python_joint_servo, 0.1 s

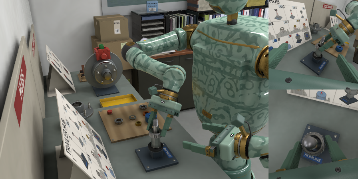R joints 91 11 -96 114 78 -97 -66, 442 57 115, 51 22 -83, 39 -92 0, 53. L joints 1 42 18 120 -90 80 -77, 417 253 203, 40 -90 -18, -92 -40 0, 110. Torso joints 332. Base. Camera 862 765 664, -39 -82 -42, -90 44 -4
right.servo_j([1.592, 0.195, -1.684, 1.988, 1.354, -1.690, -1.152])
right.gripper.move(0.053)
left.servo_j([0.023, 0.736, 0.316, 2.089, -1.568, 1.392, -1.341])
left.gripper.move(0.110)
torso.move(0.332)
base.move(0.000, 0.000, 0.000)

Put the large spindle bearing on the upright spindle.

right.servo_j([1.540, 0.195, -1.718, 1.973, 1.276, -1.661, -1.157])
right.gripper.move(0.048)
